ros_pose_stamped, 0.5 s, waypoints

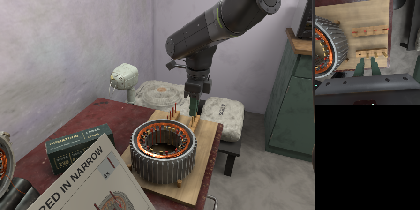R 561 -143 100, 0 0 -100, 52 -85 0, 18. Camera 143 311 495, 69 -50 -52, -59 -81 -1
pose: {position: {x: 0.5609, y: -0.1433, z: 0.0998}, orientation: {x: -0.962, y: -0.272, z: 0.001, w: 0.001}}
gripper: {position: 0.0180}

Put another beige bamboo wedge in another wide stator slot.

pose: {position: {x: 0.5606, y: -0.1430, z: 0.0776}, orientation: {x: -0.961, y: -0.275, z: -0.002, w: 0.001}}
gripper: {position: 0.0000}
